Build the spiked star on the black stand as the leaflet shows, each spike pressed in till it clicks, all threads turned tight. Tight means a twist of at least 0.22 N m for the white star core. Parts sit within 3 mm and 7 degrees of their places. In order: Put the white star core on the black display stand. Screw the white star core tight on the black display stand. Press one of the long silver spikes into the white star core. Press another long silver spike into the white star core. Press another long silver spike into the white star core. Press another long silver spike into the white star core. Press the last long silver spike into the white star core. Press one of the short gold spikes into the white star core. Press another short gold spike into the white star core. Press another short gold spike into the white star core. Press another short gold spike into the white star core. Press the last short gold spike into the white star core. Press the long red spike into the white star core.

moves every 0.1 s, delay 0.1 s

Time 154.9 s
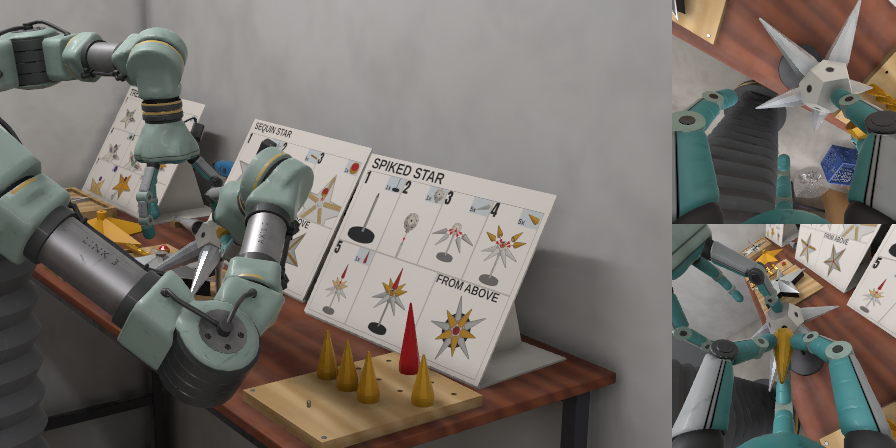C514 R461600628466545583569572489018t500482645i514509645m485509646e464606519 L438600644506600501599494509114t500565647i556467646m444468647e377544685

R495506514 Lt500495502
R495506513
R495505511
R496505511 L497512498
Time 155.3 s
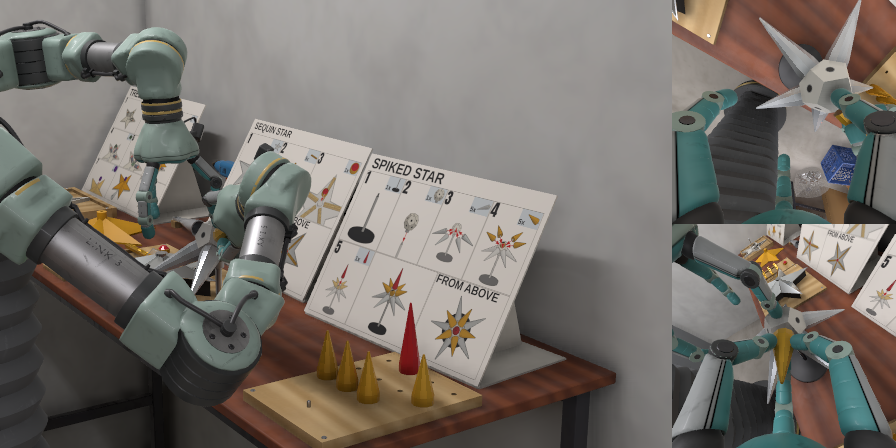C514 R459602633466545582569572489018t500482645i514509645m485509646e464608524 L438600644506600501599493509114t500566647i556467646m444468647e377544685

R496504510i470482476m532479472
R496505510 L498512497
R496505510
Ri469482475m533481474
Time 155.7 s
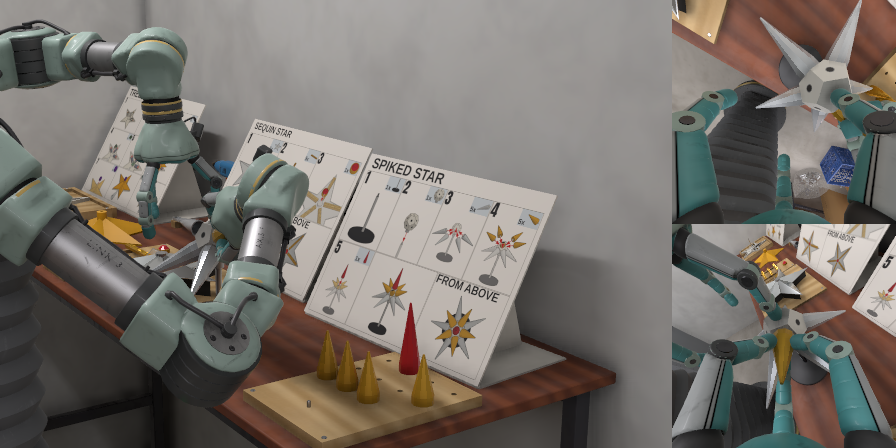C514 R459603634466545583569572489018t500482645i514508645m485508645e464608525 L438600644506600501599494511114t500565647i556467646m444468647e377544685

Lt500495501
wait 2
R497502505
R498500502e498503502 L496512499t500496501
R500499499
R501497496
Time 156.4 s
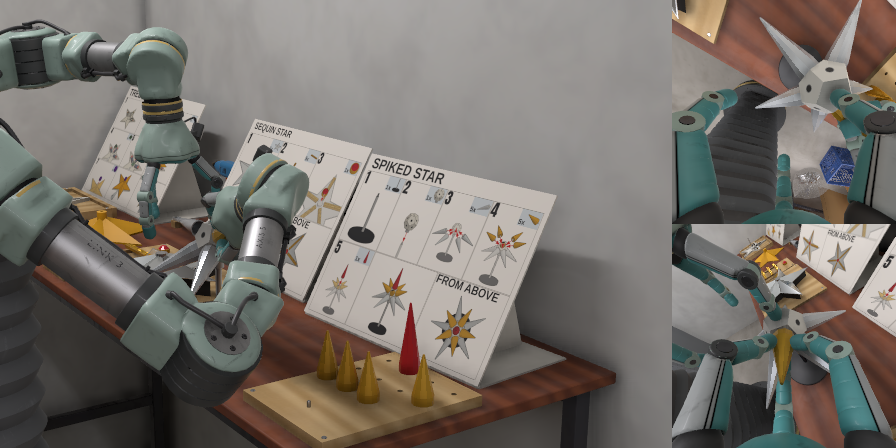C514 R459603634466545583569572489018t500482645i514508645m485509645e464608526 L438600644506600501599494510114t500565647i556467646m444468647e377544685

hold
hold
R500497497
hold
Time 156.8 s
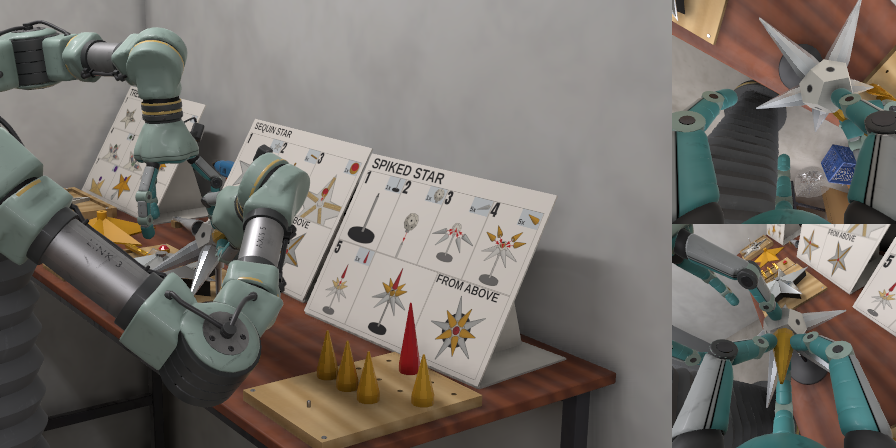C514 R459603634466545582569572489018t500483645i514509645m485509646e464609525 L438600644506600501599494509114t500566647i556467646m444468647e377544685

hold
Rt500514493i483490489m518489489
Rt500499500i499500500m501500500
Rt500499500i501501500m499501500
Rt500497500i502501500m498501500
Rt500497500i503501499m498501499
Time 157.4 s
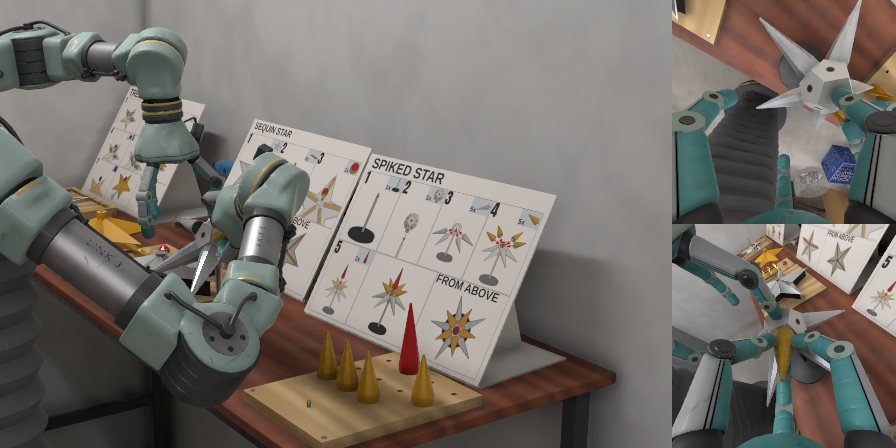C514 R459602633466545583569572489022t500481645i515510646m483510647e464608525 L438600644506600501599494509114t500566647i556467646m444468647e377544685

Rt500494501i507503500m494503500
Rt500495501i507503501m494503500
Rt500495501
Ri503502501
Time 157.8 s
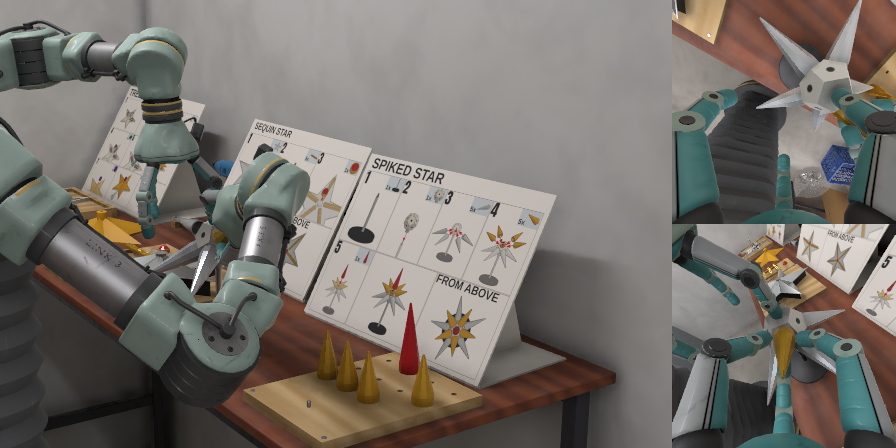C514 R459602633466545583569572489035t500475646i522513646m478513646e464608524 L438600644506600501599494510114t500566647i556467646m444468647e378544685

hold
R502496494
R506491484m499500500
R513485472498500500500i501500500 L497506498t500494501
R519481463495500499500t500499500 L497495498
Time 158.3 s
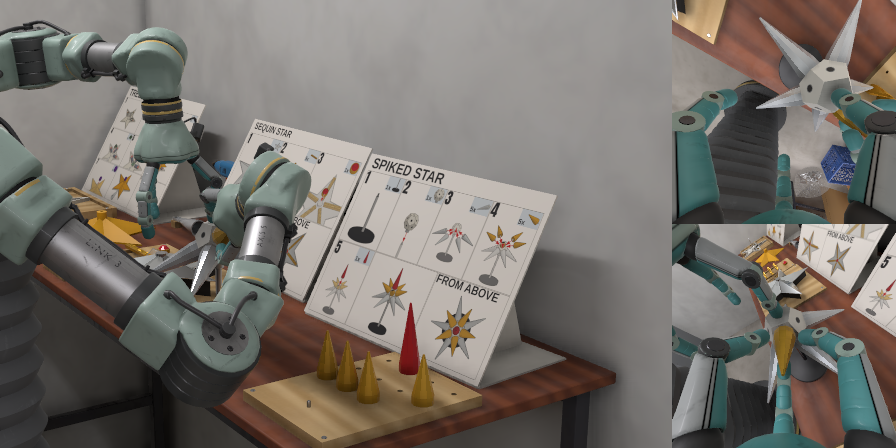C514 R460601632466545583569572489039t500473646i523514647m476514646e464608523 L438600644506600501599494509114t500566647i556467646m444468647e377544685

R524485464488501497500 L498483498499496507500t500494502
R529494473479502494500 L500473499499488506500
R531504483470503492500 L503471500500473503500t500499500
R533510490465504491500 L506480502500456501500t500504499
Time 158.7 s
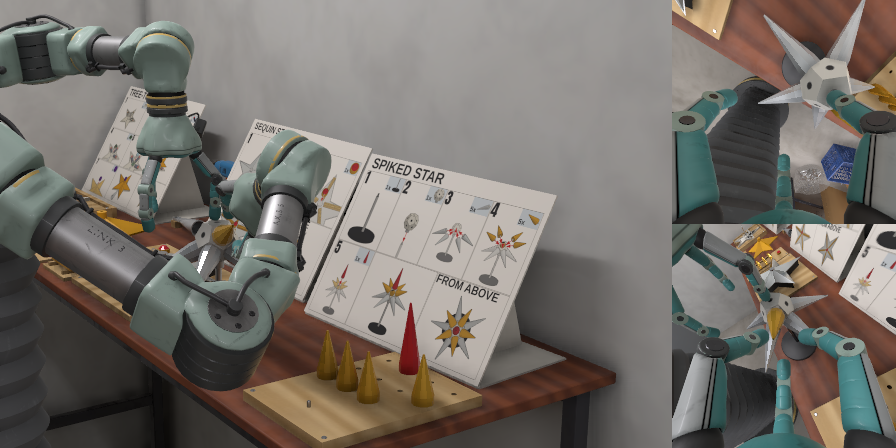C514 R468598620468555577570568481040t500472646i524514647m476514646e469597515 L438597644501600500599499514111t500561648i556467646m444468647e379541683

R534514492464505490500 L509490502500442500500
R535517492464506490500 L512497502500434500500t500503499e511513491
R535521492464506489500 L513499502500431500500e511516491
R535524492464506488500 L513499501500431500500e512517490
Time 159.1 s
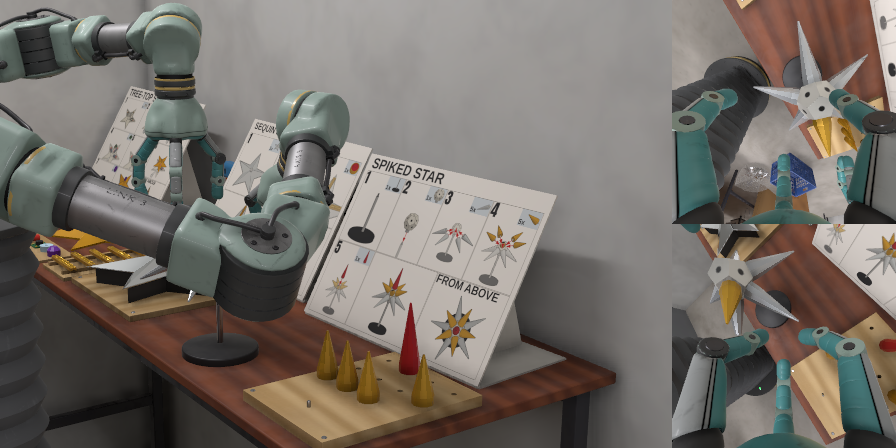C514 R480603617479584551575547454040t500472646i524514647m476514646e478581523 L441592645500600500575500566113t500564647i556467646m444468647e381540681

R533530492465506487500 L512499501500431500500
R531538493467506487500 L512499501500431500500
R525543495473505489500 L511501501500433499500
R515544497483503493500 L510505502500438499500
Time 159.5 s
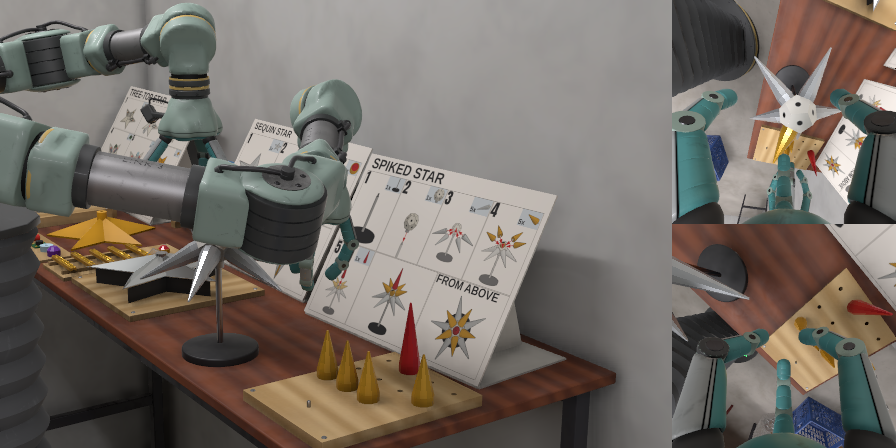C514 R492614613494599515576514436040t500472646i524514647m476514646e482570537 L446592645500600500506500600114t500565647i556467646m444468647e385545678

R506534498e496517513 L508514501500452500500
R500521498e497515506 L504524500500471500500
L501533500
L498537500
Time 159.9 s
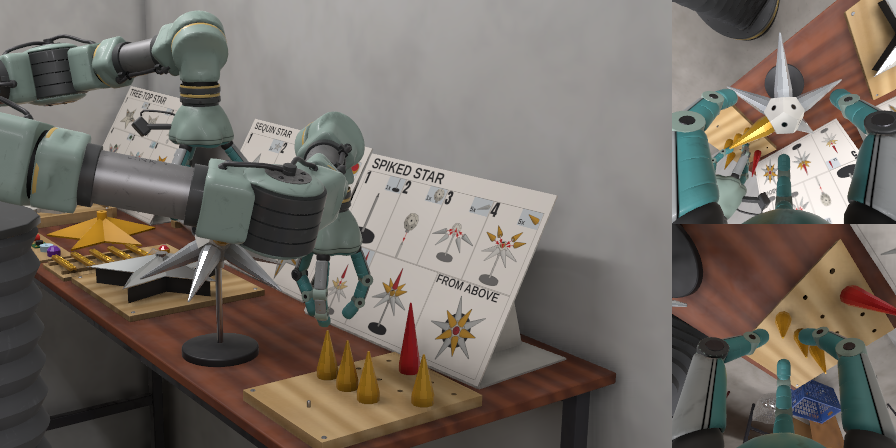C514 R496627612500600500574500433040t500472646i524514647m476514646e481573543 L449596646499600500448500586114t500565647i556467646m444468647e387550676

L497535501
L498530501
L499521500
hold
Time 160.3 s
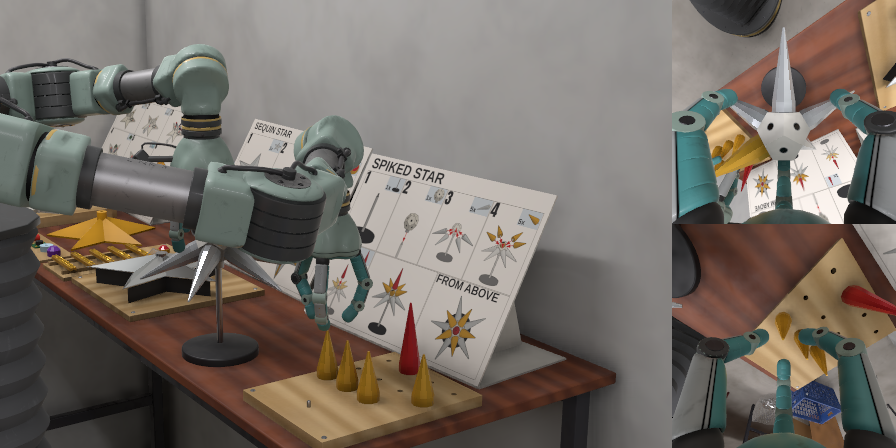C514 R496627612500600500574500433040t500472646i524514647m476514646e481574543 L449608646500600500446500584114t500565647i556467646m444468647e386559676

L498504499
hold
hold
hold
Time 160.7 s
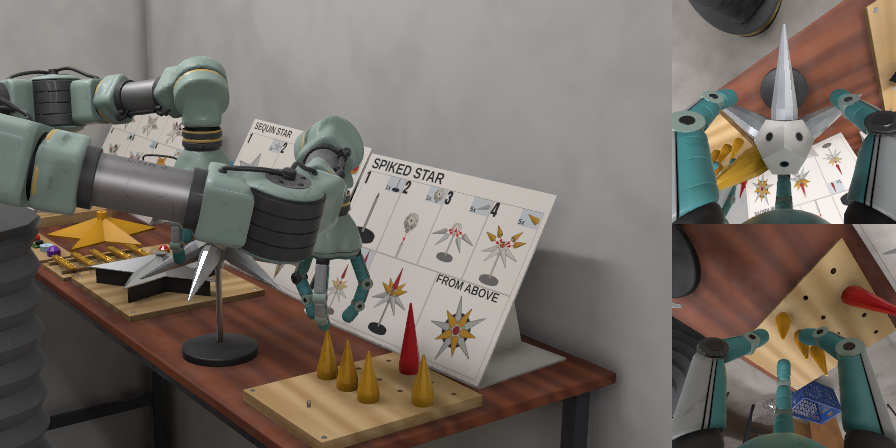C514 R496627612500600500574500433040t500472646i524514647m476514646e481574543 L449611645500600500446500584114t500565647i556467646m444468647e386561676

hold
hold
R498498500
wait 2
R497510500 L499499500t500494500i495503500m504503500
R497523500
R497536500 Li495503500m505503500
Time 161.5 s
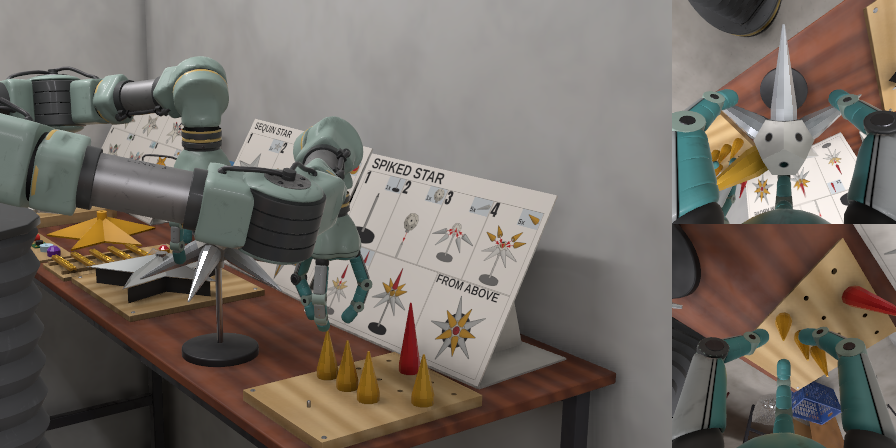C514 R496628612500600500574500433040t500472646i524514647m476514646e481574543 L449611646500600500446500584108t500561647i554469646m446469647e386561676

R498539500 L499499500i495503500m505502500
R498533499 Li495503500m505502500
R498524499 Lt500499500i495503500m501500500
R498512500 Lt500497500i495503500
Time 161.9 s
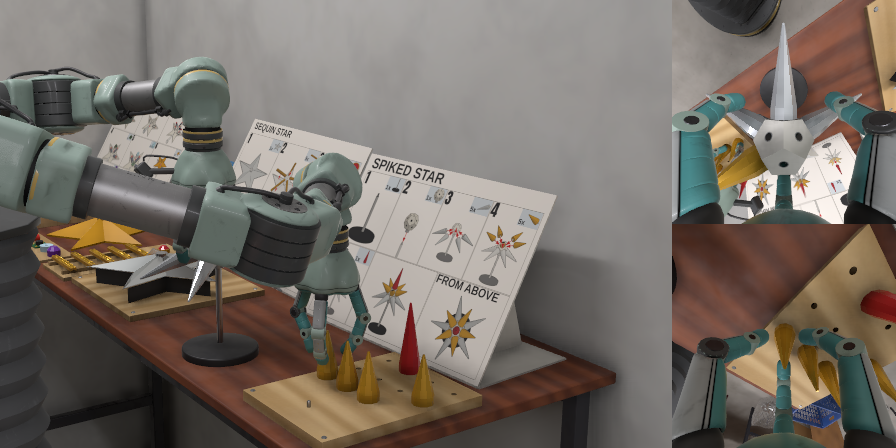C514 R496641612500600500574500433040t500472646i524514647m476514646e479581543 L450611646500600500446500584099t500559647i548472646m450471646e386561676

Lt500496500i495503500
Lt500496500i495503500
Lt500497500i495503500
Lt500497500i496503500
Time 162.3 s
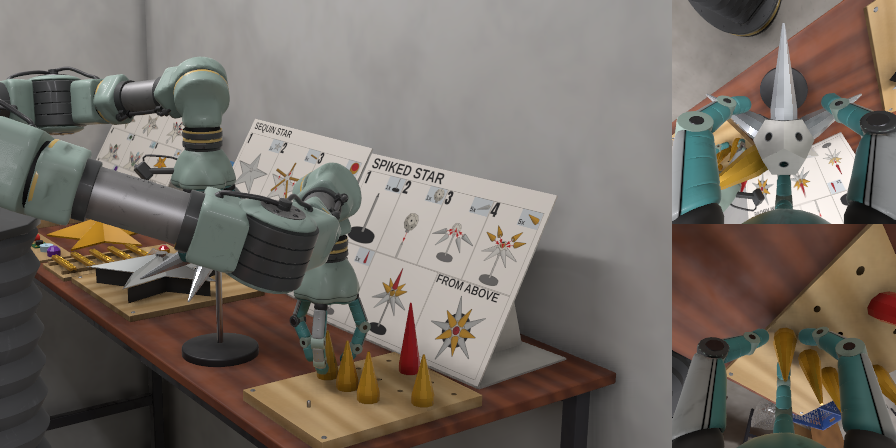C514 R496643612500600500574500433040t500472646i524514647m476514646e479582543 L449611646500600500446500584092t500555647i542475646m449471646e386561676

Lt500497500i496503500
Lt500497500i496502500
Rt500501500i499499500m501500500 Lt500495500i496502500
Rt500504500i496498500m504498500 Lt500495500i496502500
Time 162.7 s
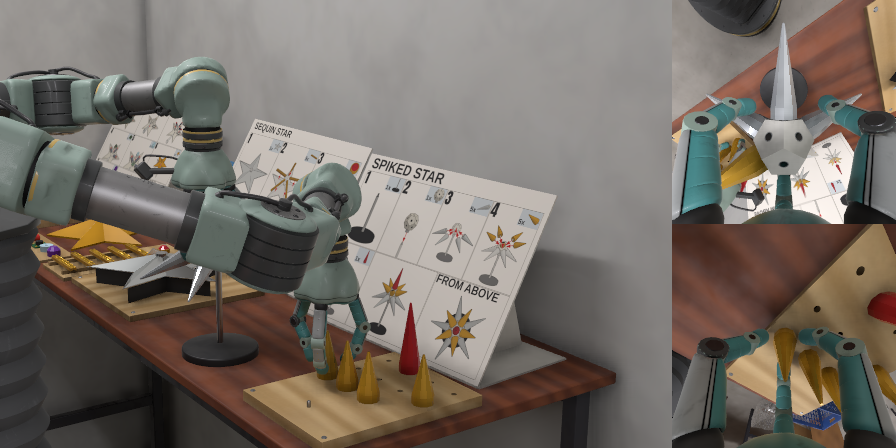C514 R496643612500600500574500433040t500472646i524514647m476514646e479583543 L449611646500600500446500584086t500551647i538478646m449471646e386561676

Lt500495500i496502500
Rt500504500i496498500m504498500 Lt500495500i496502500
Rt500504500i496498500m504498500 Lt500495500i496502500
Rt500504500i496498500m504498500 Lt500495500i496502500
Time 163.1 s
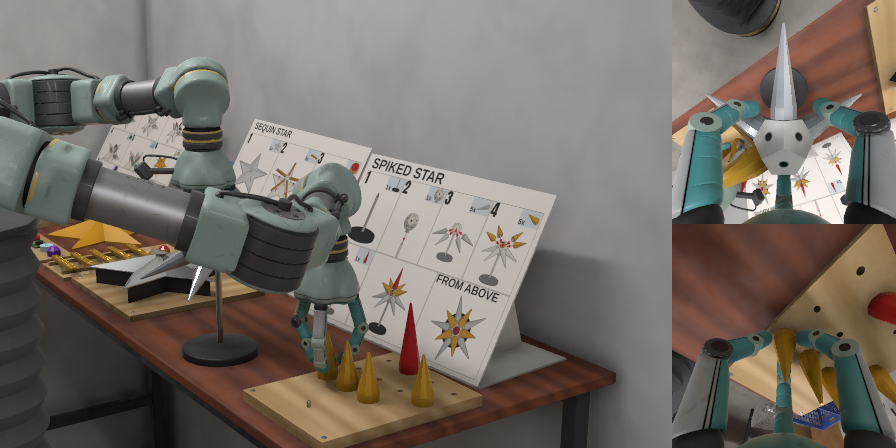C514 R496643612500600500574500433031t500477646i520511647m480512646e479583543 L449611646500600500446500584078t500544647i533481646m449471646e386561676

Rt500504500i496498500m504498500 Lt500495500i496502500
Rt500504500i496497500m504498500 Lt500495500i496502500
Rt500504500i495497500m504498500 Lt500495500i496502500
Rt500501500i497499499m502499499 Lt500495500i496502500
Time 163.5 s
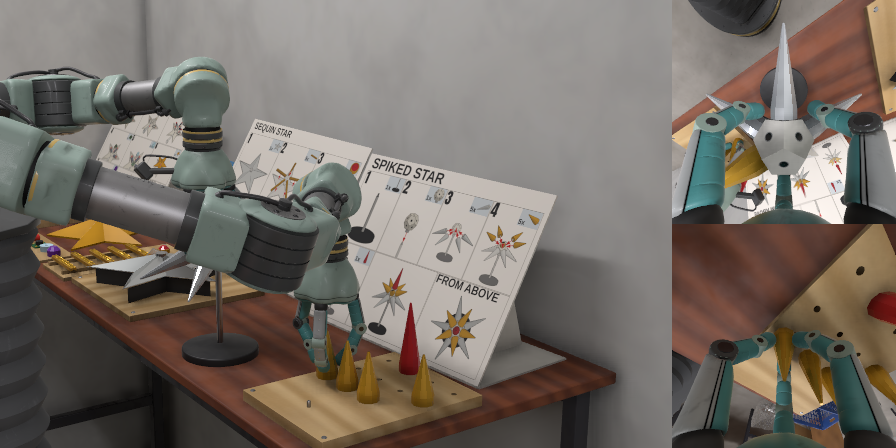C514 R496643612500600500574500433023t500481647i517510647m483510647e479582543 L449611646500600500446500584070t500538647i528483646m449471646e386561676

Rt500507497i489494494m510494495 Lt500495500i497502500
Rt500513493i482489488m518490489 Lt500495500i497502500
Rt500517491i479488486m521488486 Lt500495500i497502500
Ri480489487m521488487 Lt500495500i497502500
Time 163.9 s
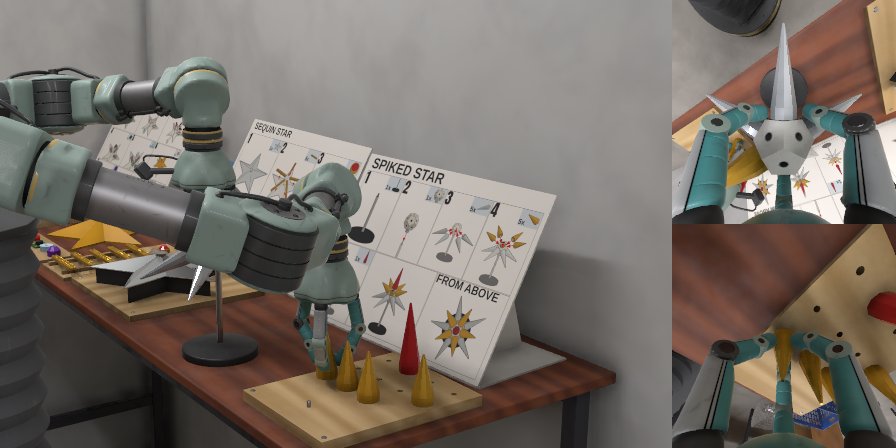C514 R496643612500600500574500433019t500482646i515508646m484509646e479582543 L450611646500600500446500584063t500532647i525486646m449471646e386561676

Rt500515492i480489488 Lt500495500i497502500
R498495500m520488488 Lt500495500i499501500
R498489500 Lt500495500i501500500
R499472500 Lt500496498i494503498m507504500
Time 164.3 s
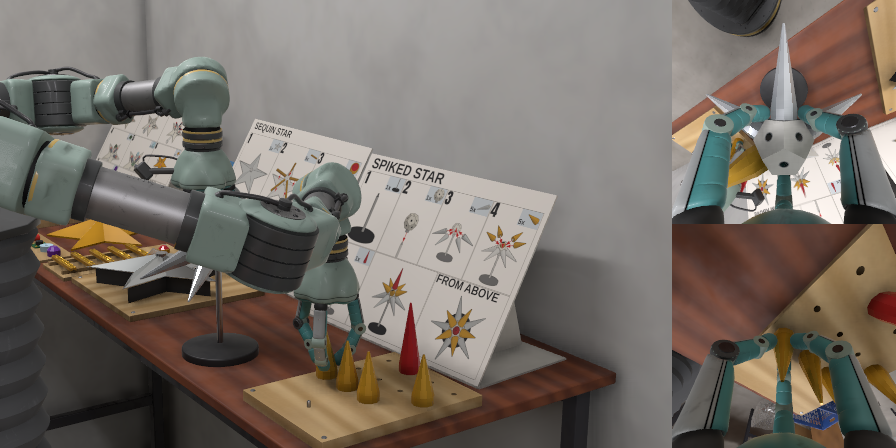C514 R496643612500600500574500433019t500482646i515508646m485509646e479582543 L449611646500600500446500584058t500526647i523487647m449471646e386561676

R499452500e506478502 Lt500490496i485508494m517510500
R499434500 Lt500484492i479512489m525515497
R498425499 Lt500484493i479512489m525515497
R498429499 Lm524514497
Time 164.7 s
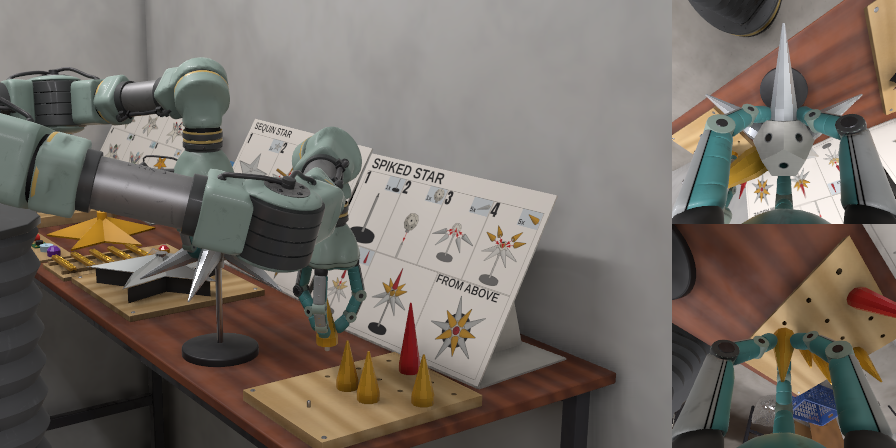C514 R496628612500600500574500433019t500482646i515508646m485509646e481576543 L449611646500600500446500584053t500524646i521488646m452473646e386562676

R498439499
R498459500 Li481510490
R498477500
hold
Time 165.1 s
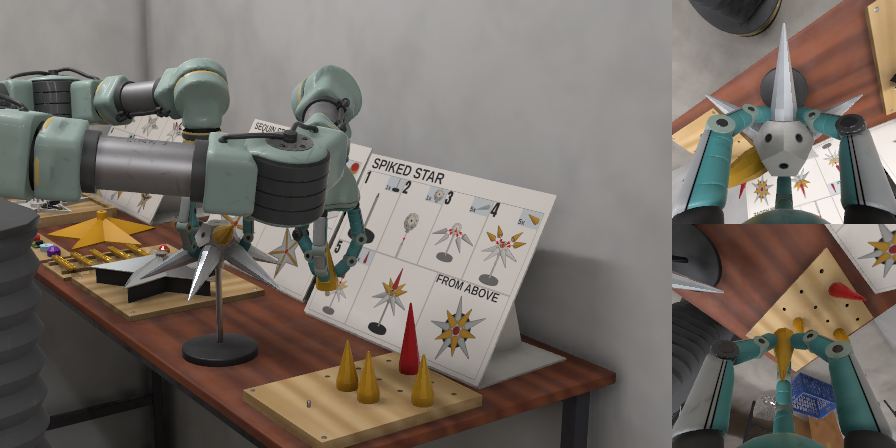C514 R496609612500600500574500433019t500482646i515508646m485509646e483563543 L449611646500600500446500584052t500524646i521488646m452473646e386562676

hold
L498496500
L498495500
L498494500
L498492500
L498490500
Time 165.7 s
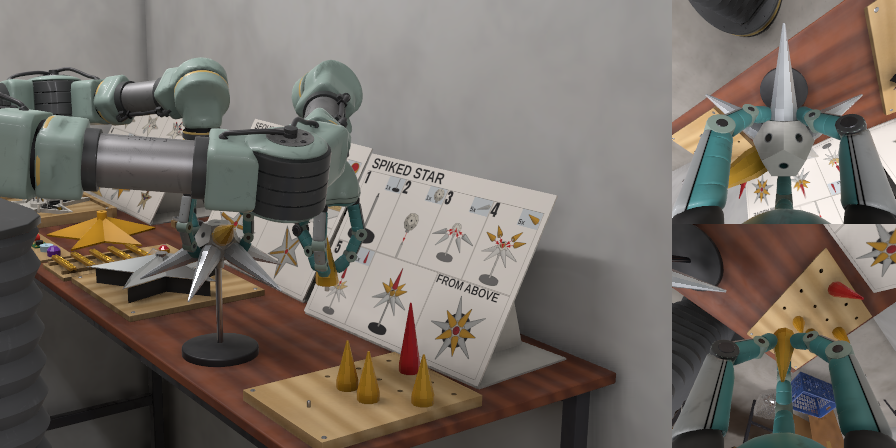C514 R496608612500600500574500433019t500482646i515508646m485509646e483562544 L449611646500600500446500584053t500524646i521489646m452472646e386562676

L498488500
L499488501501508499500
L499490502500519499500e500494500
L500489504500533499500e500494500
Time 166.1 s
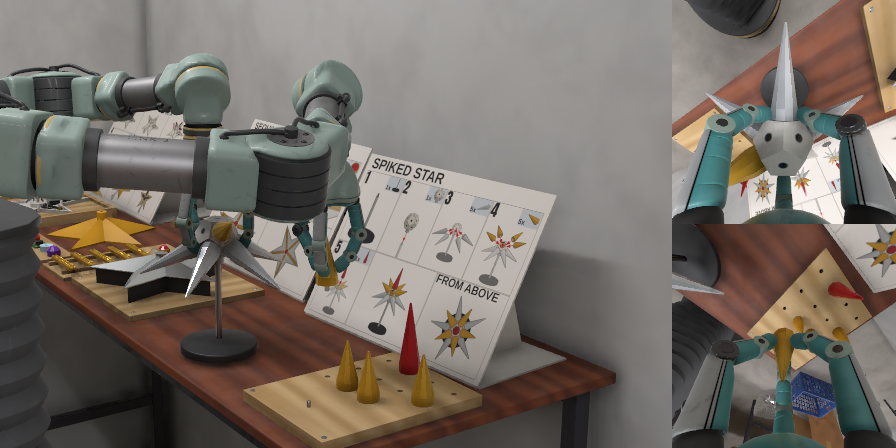C514 R496608612500600500574500433019t500482646i515508646m485509646e483562544 L450610646499600500449499586053t500524646i521489646m452472647e386560676

L500490506500542499500e500491501
L501491507500548499500e500487501
L502494507500550498500i480509490m523515496e501485501
L503494506500550499500
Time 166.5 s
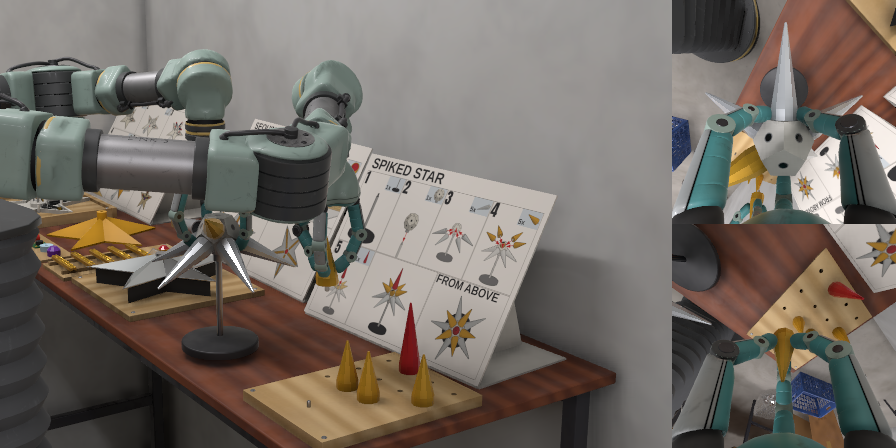C514 R496609612500600500574500433019t500482646i515508646m485509646e483562544 L450608648499600500494500600053t500524646i521489646m452472647e386558676

L504495505500550499500
L505494504500551499500
L506495503500551499500
L507494502500551499500
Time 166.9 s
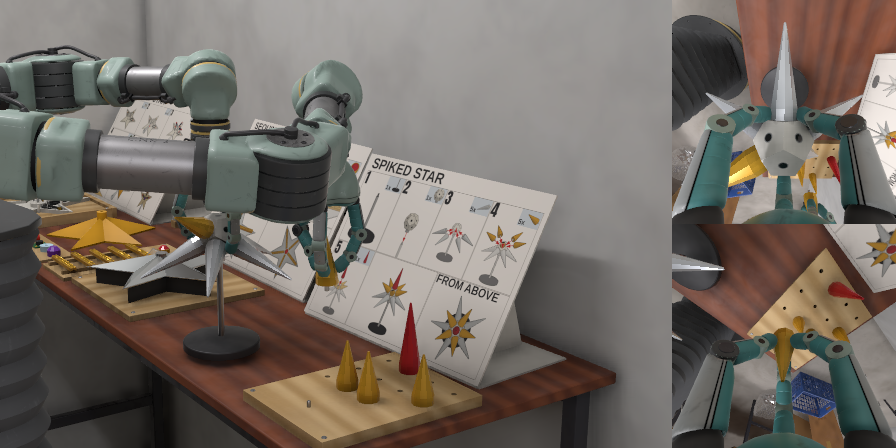C514 R496608612500600500574500433019t500482646i515508646m485509646e483562544 L452609650500600501550500586053t500524646i521489646m452472647e386553676

Rt500516492i481490489m519487488 L507495501500550499500
L507494500499551499500
L506495498499551500500
L506494497499551500500i480508491
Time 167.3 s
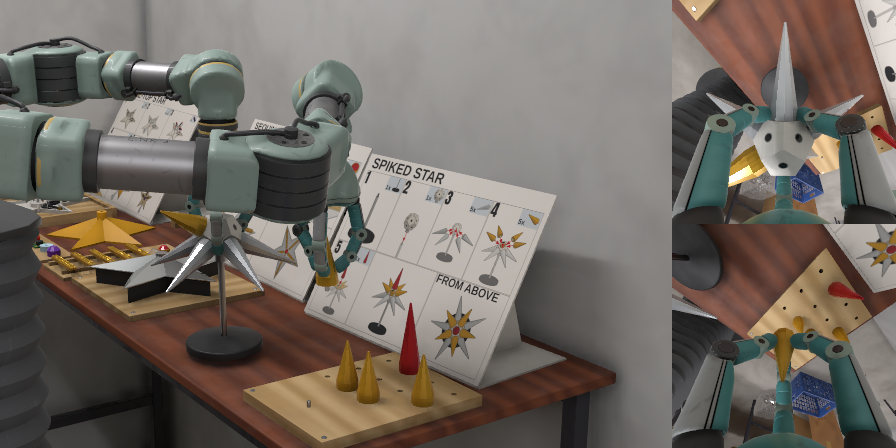C514 R496608612500600500574500433019t500483646i515508646m484509646e483562544 L455609650500600501590499544053t500524646i521489646m452472647e388549674

L506494496500550499500
L505494496500547499500
L504495496500542500500
L502497497499530500500
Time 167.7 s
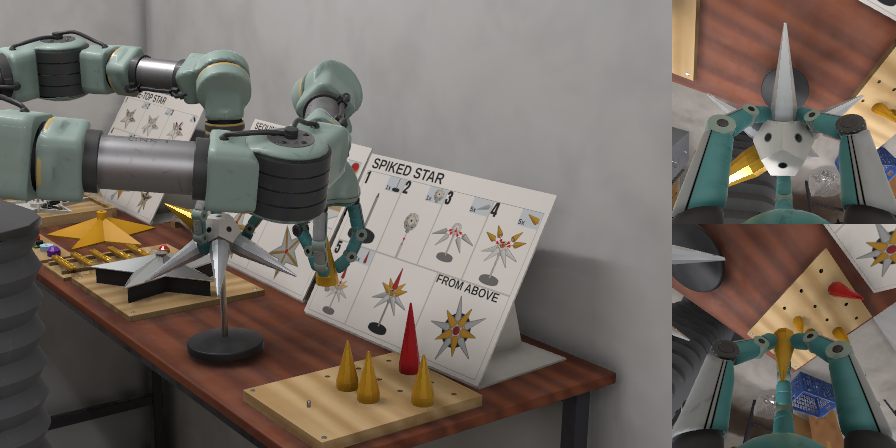C514 R496609612500600500574500433019t500483646i515508646m484509646e483562544 L458609649501600501599499489053t500524646i521488646m452472647e390546671

L500500498
L498502499499506500500
L497502499
hold
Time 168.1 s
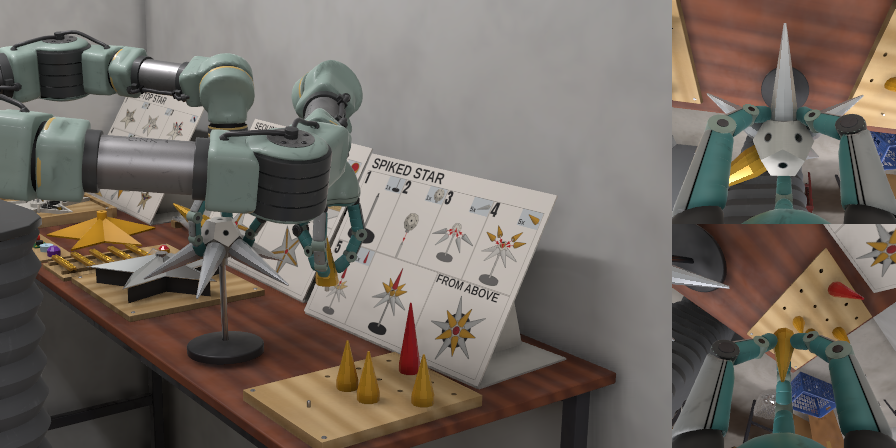C514 R496609612500600500574500433019t500483646i515508646m484509646e483562544 L459610649501600500595499469053t500524646i521488646m452472647e391546670

L497497499500500501500
L497496500
hold
hold
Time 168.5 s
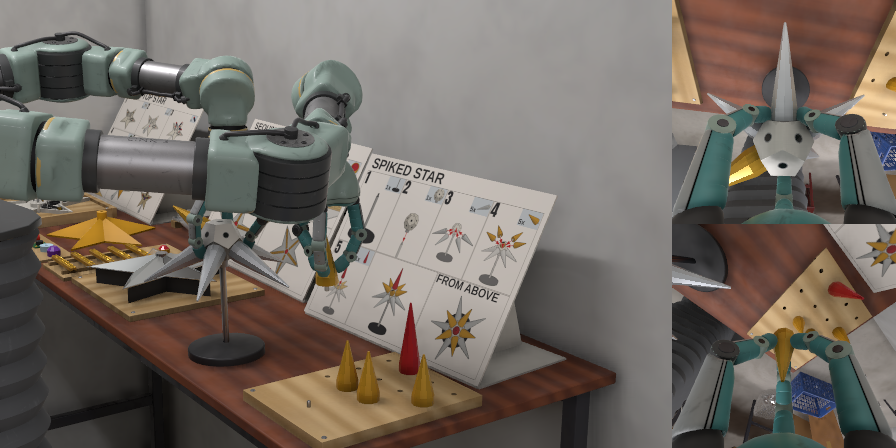C514 R496608612500600500574500433019t500483646i515508646m484509646e483562544 L459611648500600501595500469052t500524646i521489646m452473647e391547670

R494494500505499501500 Lt500487495i482507491m520513497
R490491501510498503500t500523486i473485480m528483479 L497500500t500494498i491503497m509506500
R485487501515497506500t500526483i469483476m532481474 Lt500501500i501500500m500499500
R482485501518497507500t500527483i468482475m532480474 Lt500501500i502499500m499499500
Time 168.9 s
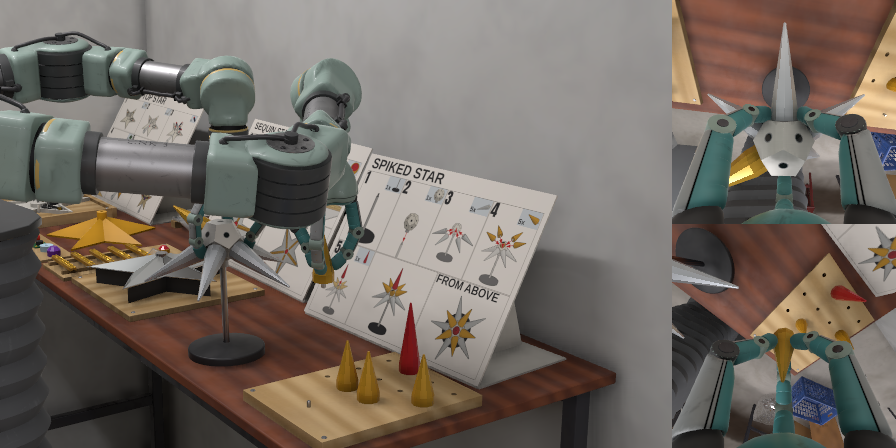C514 R494607612498600506575506434018t500483645i514508646m485509646e483563542 L459611649501600500595500469054t500525646i521489646m451473647e391547670

R481483501520496508500 Lt500502500i503498500m498498500
R480483502521496508500t500525484 Lt500502499i503497500m497498500
R480484502521496508500e493525476 Lt500513499i513492500m493495500
R480485502521497508500 Lt500526499i524485500m486491500e502507498
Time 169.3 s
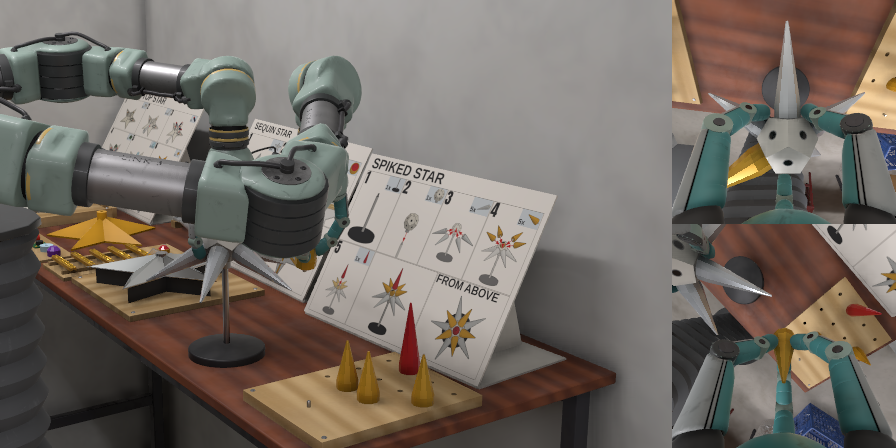C514 R488602614488595528576527441018t500484645i514509645m485509646e482568533 L459611649500600500595500469063t500531647i525487646m448471647e391547670

R480487501521497508500 Lt500534499i529482499m482489500
R481489501522497507500 Lt500524500i522486500
R481491502522496507500 Lt500510500i512493499
R481493502522497507500 L498497500i504498500
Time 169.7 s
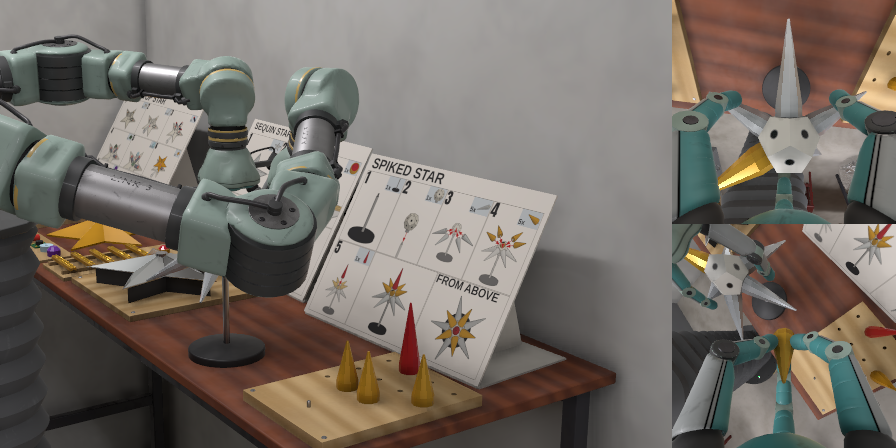C514 R482598615479584549575547453018t500484645i514509645m485509646e479577525 L459611649500600500595500469124t500565646i554469647m429460647e391548670

R480494502521497507500 L498486500m502501500
R480494502521497506500 L498473500m504502500
R479494503522497506500 L498459500m505503500
R480495503522497506500 L495452500m505503500
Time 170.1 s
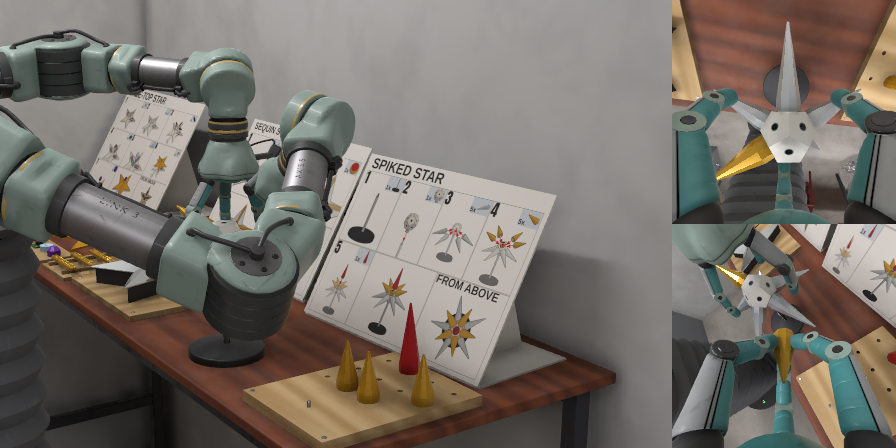C514 R475596616470568567572562469018t500484645i514509645m485509646e475586517 L459606649500600500595500469123t500565646i556468647m432461647e391546670

R478498507521498506500e479538494 L482456501m505503500
R479501512518498505500 L467467503m505503499
R480505519513499503500 L453484504m506503499
R483508523 L449498505500500500500m505503500
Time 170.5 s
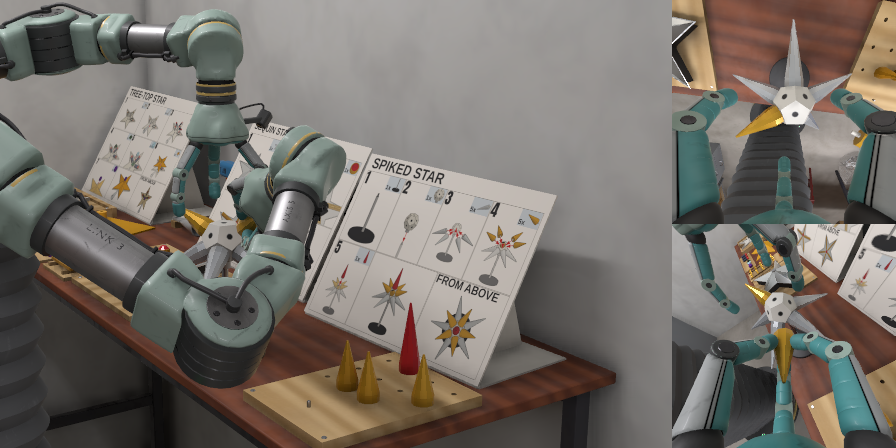C514 R469595618464549580568572487018t500484645i514509645m485509646e468597513 L453593649500600500595500469117t500565646i556468647m439465647e388536672

R487509522503500501500t499525484i469482476m533480473 L462510504m504502500
R490508517 L479518502m502501500
R495505510 L492519500
L497516499
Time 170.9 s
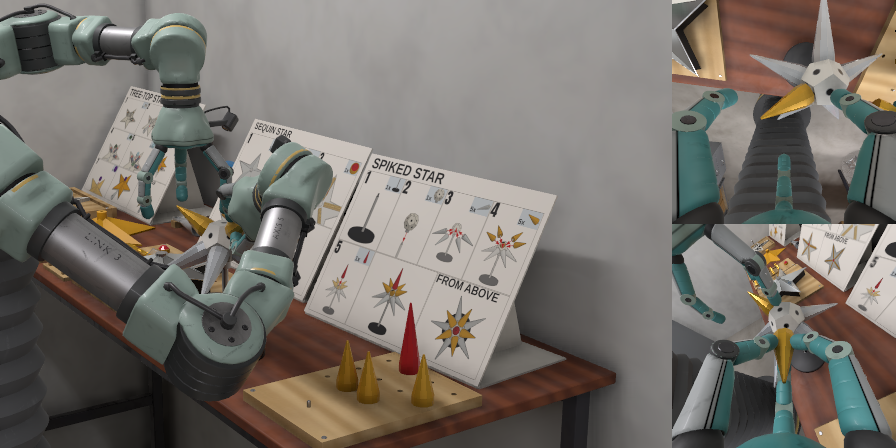C514 R465598626464545582567573490018t500484645i514509645m485509646e466604518 L442597650501600500595500469114t500565646i556468647m443468647e379537682

L497513500
L496512500
L496511501
hold
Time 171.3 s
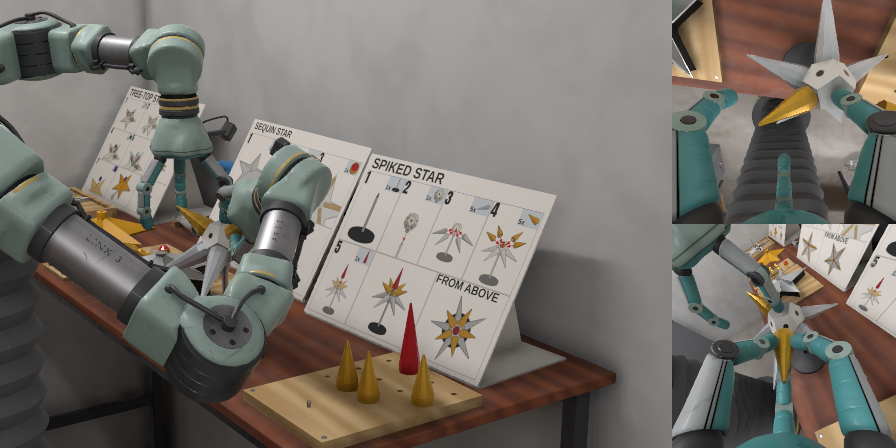C514 R464599626464545582567573490018t500484645i514509645m485509646e465604519 L441600650502600500595498469115t500566646i556468647m444468646e378540683

Lt500498501
R500499500
Lt500497502
hold
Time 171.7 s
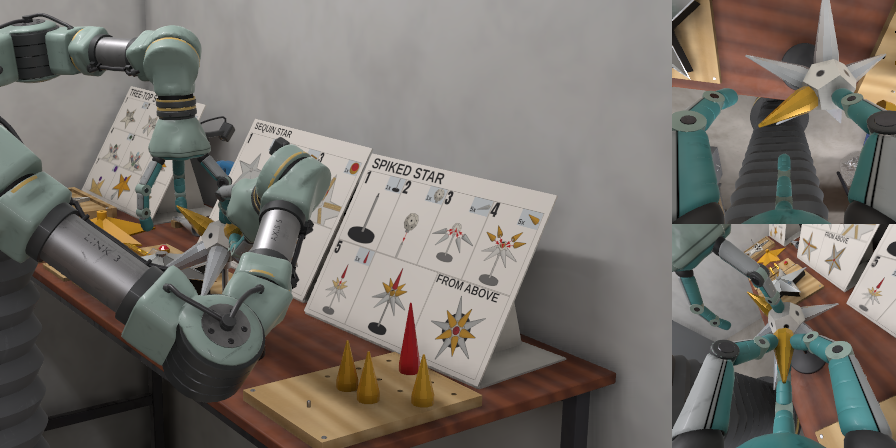C514 R464599626464545582567573490018t500484645i514509645m485509646e465604519 L441600650504600499595496469115t500566646i556468647m444468646e377541684

R499500503
R499503508499499499500
R498506513498499499500 Lt500497501
R496507516
R495507516
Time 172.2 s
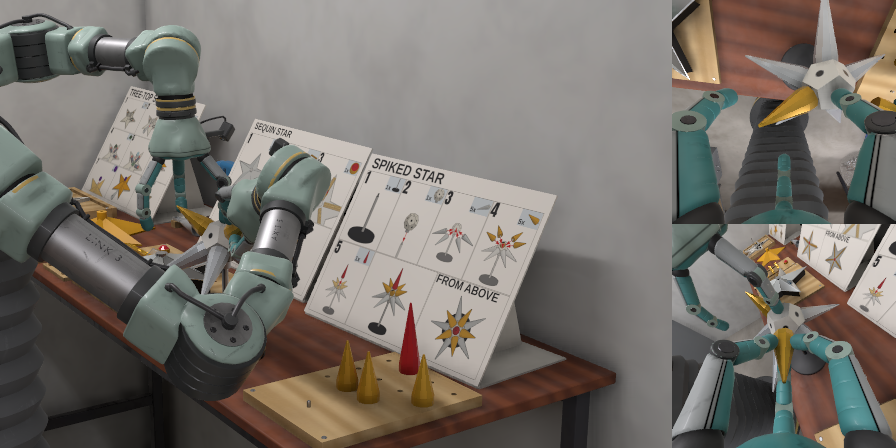C514 R464600628463545581568573490018t500484645i514509645m485509646e466604521 L441600650504600499595495469114t500566647i556468647m444468646e377541684

R494506514
R494505512
R495504511
R495504510 L498509499
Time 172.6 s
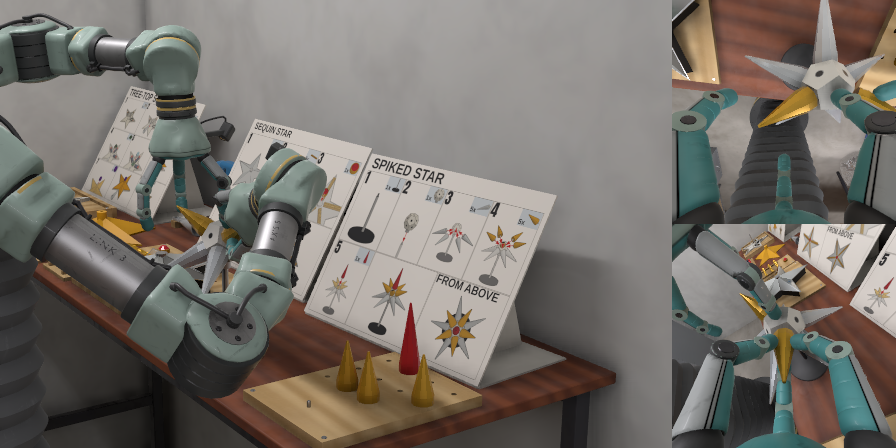C514 R462602633463546581568573489018t500484645i514509645m485509646e466606525 L441600650505600499595495469114t500565646i556468647m444468646e377541685

R495504509
R495505510 L498509498
Rt499525485m532479473
Ri468481474m533481474 L497509499
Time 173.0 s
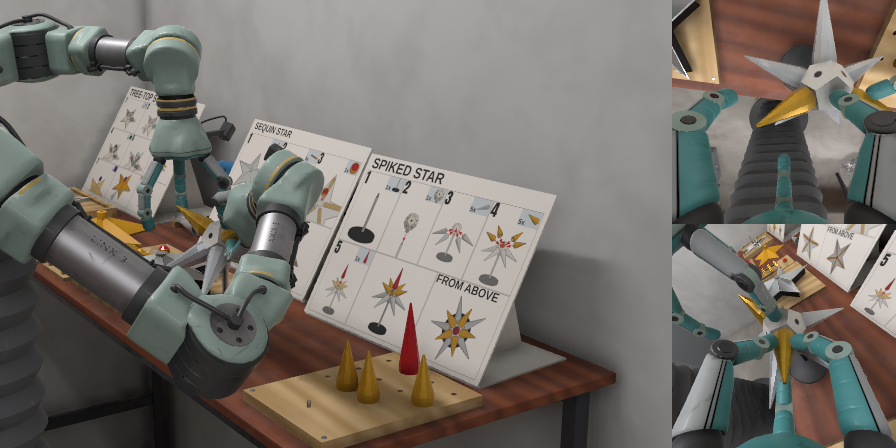C514 R462603634464546581568572489018t500484645i514509645m485509645e466606526 L442600650505600500595495470113t500564647i556468647m444468646e377541684

hold
Lt500500501
hold
R496504508
R497502505 L497509500t500501501
R498500502
R500499499 L497509501
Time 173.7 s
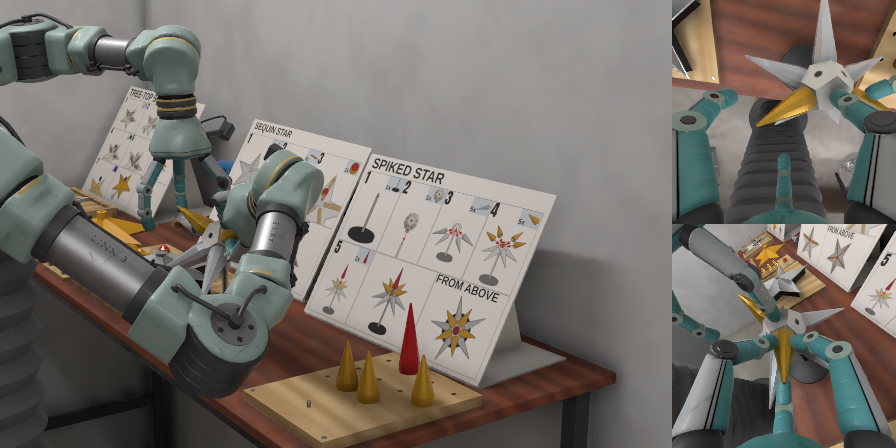C514 R462603634463546581568572489018t500484645i514509645m485509645e466606527 L442600650505600500595495470113t500564647i556468647m444468646e377541685

R501497497 L497509501
R501497496 Lt500500501
hold
Lt500498501
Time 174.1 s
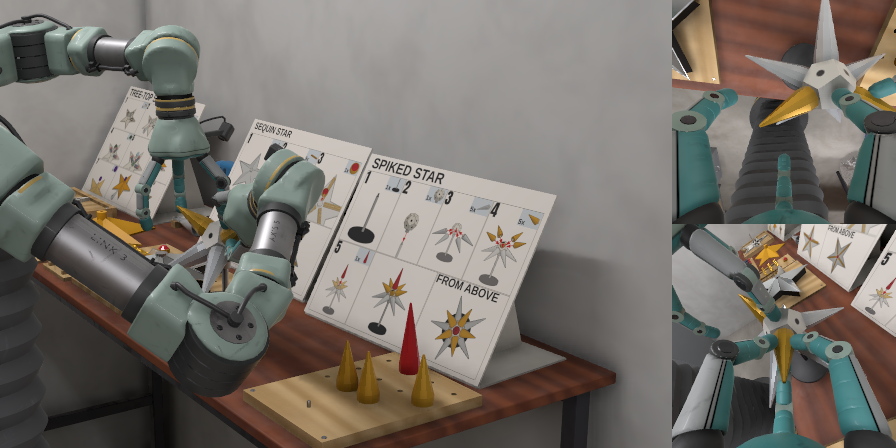C514 R462603633463547581568573489018t500484645i514509645m485509645e466606526 L441600650505600499595495469115t500567647i556468647m444468646e377541685

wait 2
Rt500513493i482489489m518489489 Lt500497501
Rt500501500i499500500m501500500
Rt500499500i501501500m499501500
Rt500498500i502501500m498501500 Lt500497500
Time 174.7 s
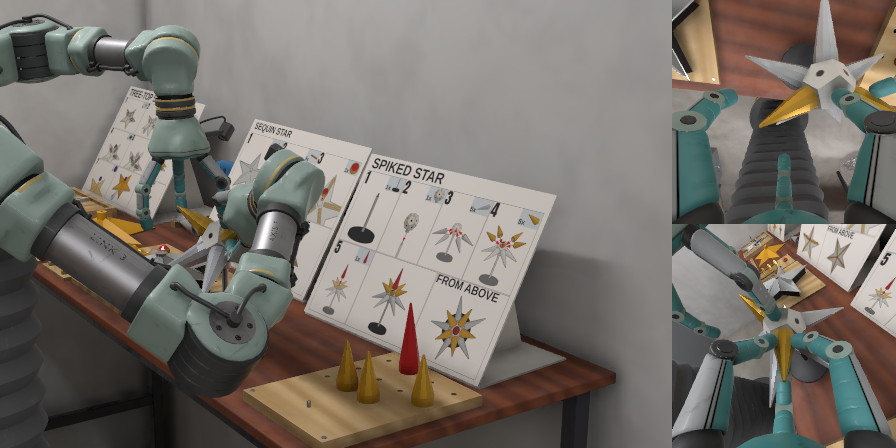C514 R462602633463546581568573489021t500482645i515509646m483510646e466606525 L441600650505600499595495469115t500566647i556468647m444468646e377541685

Rt500496499i503501499m498501499 Lt500497500
Rt500493500i507504500m494503500
R499499501t500493501i507504500 Lt500497501
Rm495502501
